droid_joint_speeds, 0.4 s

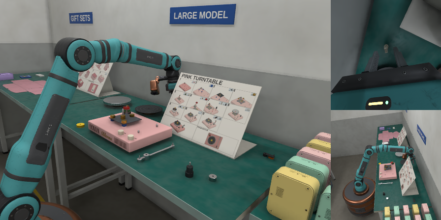R joints -46 23 79 -7 73 -123, 668 582 74, 14 -3 -99, -17 -98 0, 41. Base. Camera 579 -756 460, 2 95 -30, 100 -1 3

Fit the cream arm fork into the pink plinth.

[-0.01, 0.02, 0.15, -0.03, -0.18, 0.01, 0.62, 0.000, 0.000, 0.000]
